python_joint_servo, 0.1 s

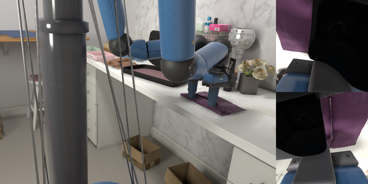R joints -21 6 95 0 -101 -70, 448 -76 778, 0 0 -100, 100 1 0, 0. L joints -26 8 92 0 -99 -64, 446 39 775, 0 0 -100, -100 -1 0, 0. Torso joints 672. Base. Camera -302 -709 1126, 50 80 -32, 86 -51 6
right.servo_j([-0.361, 0.106, 1.651, 0.003, -1.759, -1.220])
right.gripper.move(0.000)
left.servo_j([-0.450, 0.137, 1.601, -0.002, -1.736, -1.113])
left.gripper.move(0.000)
torso.move(0.672)
base.move(0.000, 0.000, 0.000)

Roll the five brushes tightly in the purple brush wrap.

right.servo_j([-0.359, 0.111, 1.641, 0.003, -1.754, -1.222])
left.servo_j([-0.449, 0.140, 1.593, -0.003, -1.731, -1.113])
